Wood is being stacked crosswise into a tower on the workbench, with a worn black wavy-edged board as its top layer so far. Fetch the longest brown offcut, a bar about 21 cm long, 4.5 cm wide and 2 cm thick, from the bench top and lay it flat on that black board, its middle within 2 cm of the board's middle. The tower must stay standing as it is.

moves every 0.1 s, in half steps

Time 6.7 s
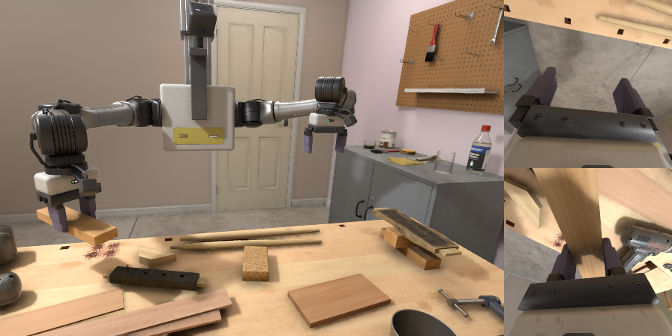C515 R412564379500600500452500412044e366520447 L556539460500600500402500479094e588505534

hold
R500500500500498500500
hold
hold
hold
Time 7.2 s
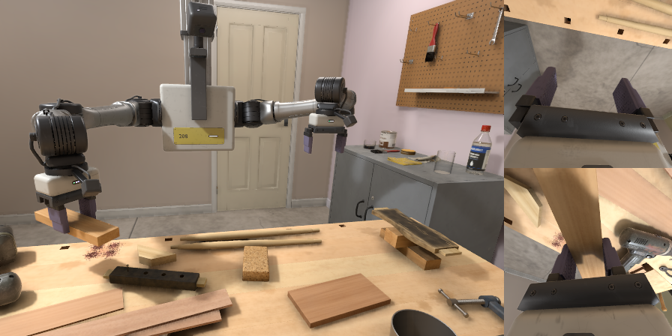C515 R412565379500600500455500411044e367520447 L556539460500600500402500479094e588505534

B500504506
B500512517
R506500501 B500522530
B500531542
B501538552
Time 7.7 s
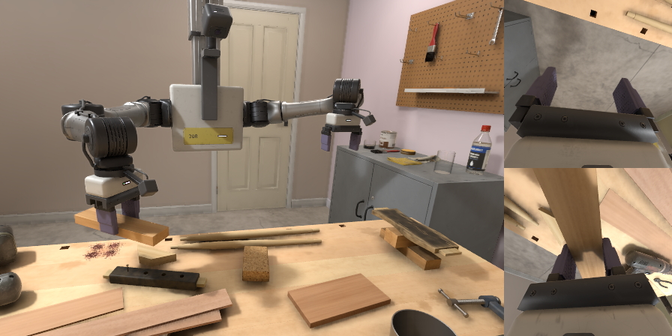C515 R441565379500600500464500407044e385520443 L576539474500600500405500469094e598505548

B503544561
B506550568
B509553572
B511555575
B515555577
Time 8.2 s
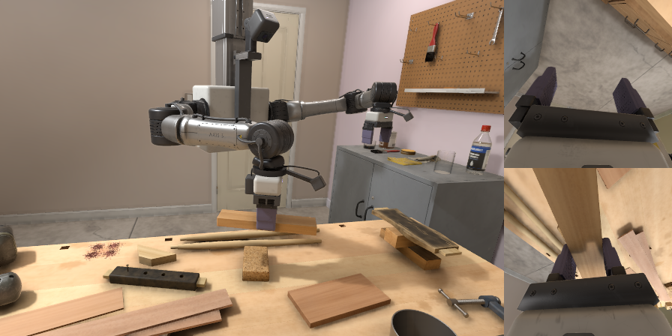C515 R518565390500600500490500400044e445520437 L623539517500600500417500445094e623505593

B519553575
B520550572
B520544566
B520538559
B519531551
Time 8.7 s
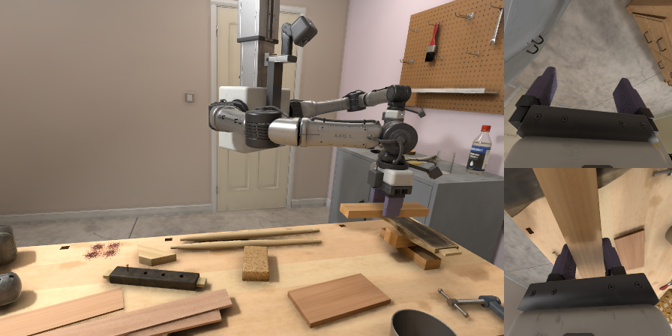C515 R589565412500600500515500401044e508520440 L658539562500600500433500426094e639505637

B516523540
B512516528
B507509516
hold
hold
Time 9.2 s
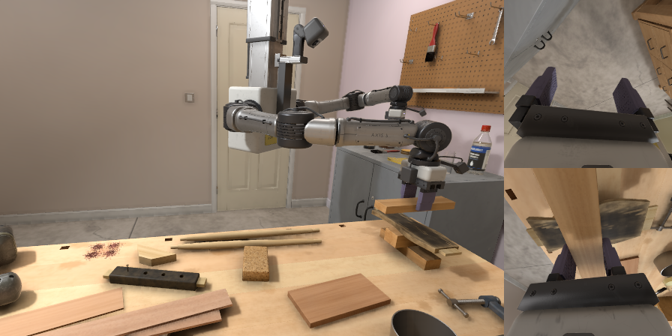C515 R608565420500600500523500403044e530520443 L666539574500600500439500421094e642505652

hold
hold
hold
R506508501
R508520501
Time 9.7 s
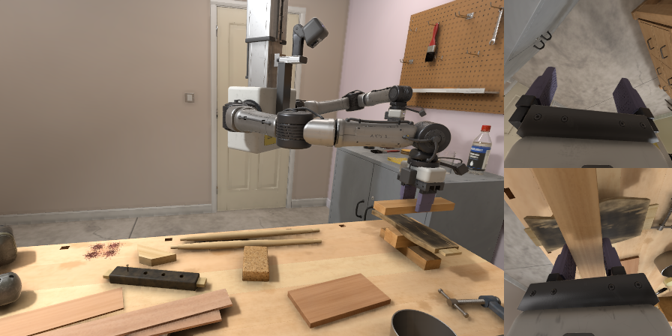C515 R608566419500600500522500403044e530520443 L666539574500600500439500421094e642505652

R507536502
R504544502
R501536502
R500524500
R502510499
